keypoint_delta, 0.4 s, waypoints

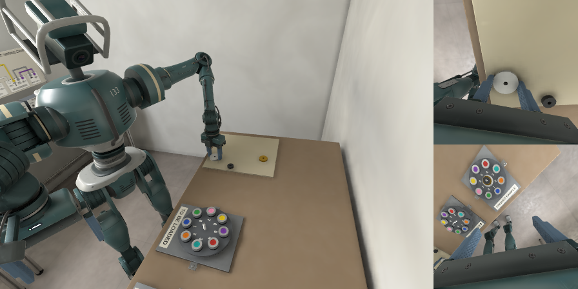R -317 377 229, 0 100 0, -78 0 -62, 110. L -67 659 872, 0 100 0, 82 0 -57, 50. Base. Camera 1542, -5 56 82, 100 9 0

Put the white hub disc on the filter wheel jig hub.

L499473496496500503506500496 B500500500
